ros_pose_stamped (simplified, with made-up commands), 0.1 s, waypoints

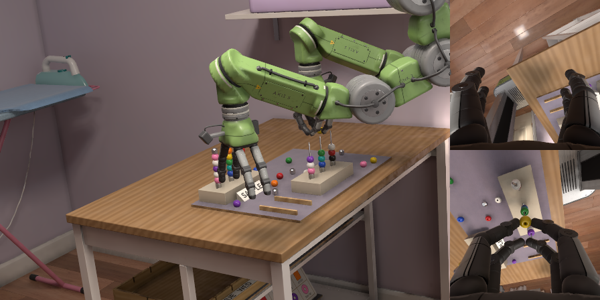R 432 15 164, 0 0 -100, -94 33 0, 15, tips 19 -14 146, 18 17 146, -18 8 144, -18 -8 144. L 408 435 157, 0 -1 -100, 84 -54 0, 126, tips 18 74 147, 18 -74 147, -18 -74 147, -18 74 147. Base. Camera -433 1773 676, 53 -80 -27, -85 -52 -11
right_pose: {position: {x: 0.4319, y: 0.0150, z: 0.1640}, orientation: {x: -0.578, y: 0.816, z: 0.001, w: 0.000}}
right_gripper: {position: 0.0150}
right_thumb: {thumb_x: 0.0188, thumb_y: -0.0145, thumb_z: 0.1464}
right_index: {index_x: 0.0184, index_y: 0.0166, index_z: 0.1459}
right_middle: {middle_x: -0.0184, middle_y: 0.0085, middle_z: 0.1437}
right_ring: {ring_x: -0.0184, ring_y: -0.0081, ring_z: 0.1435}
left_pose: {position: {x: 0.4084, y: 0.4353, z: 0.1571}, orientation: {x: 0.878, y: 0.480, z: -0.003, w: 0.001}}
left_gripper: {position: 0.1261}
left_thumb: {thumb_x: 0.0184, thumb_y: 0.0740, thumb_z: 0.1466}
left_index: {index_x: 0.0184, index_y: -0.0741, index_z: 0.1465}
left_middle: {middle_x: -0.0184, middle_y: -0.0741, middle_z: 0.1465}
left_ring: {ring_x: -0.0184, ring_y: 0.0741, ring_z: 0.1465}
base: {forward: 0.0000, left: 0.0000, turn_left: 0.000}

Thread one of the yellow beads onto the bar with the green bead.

right_pose: {position: {x: 0.4334, y: 0.0142, z: 0.1326}, orientation: {x: -0.573, y: 0.819, z: 0.000, w: 0.001}}
right_gripper: {position: 0.0004}
right_thumb: {thumb_x: 0.0188, thumb_y: -0.0094, thumb_z: 0.1446}
right_index: {index_x: 0.0184, index_y: 0.0093, index_z: 0.1435}
right_middle: {middle_x: -0.0184, middle_y: 0.0084, middle_z: 0.1438}
right_ring: {ring_x: -0.0184, ring_y: -0.0080, ring_z: 0.1435}
left_pose: {position: {x: 0.4087, y: 0.4348, z: 0.1571}, orientation: {x: 0.878, y: 0.478, z: 0.001, w: 0.002}}
base: {forward: 0.0000, left: -0.0002, turn_left: 0.000}
